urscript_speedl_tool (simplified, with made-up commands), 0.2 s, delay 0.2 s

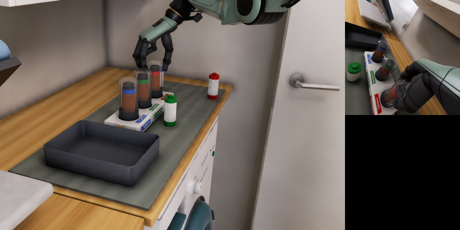R -48 324 1126, -1 100 0, -94 0 -35, 47, tips 21 20 149, 32 86 150, 9 86 150, -14 52 67. Camera 474, 2 41 91, 100 -4 0

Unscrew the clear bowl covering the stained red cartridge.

speedl(in_tool([0.003, 0.003, -0.005, -0.01, 0.01, -0.09]), a=5)
rq_move(185)
set_thumb([0.000, 0.000, 0.000])
set_index([0.000, 0.000, 0.000])
set_middle([0.000, 0.000, 0.000])
set_ring([0.000, 0.000, 0.000])
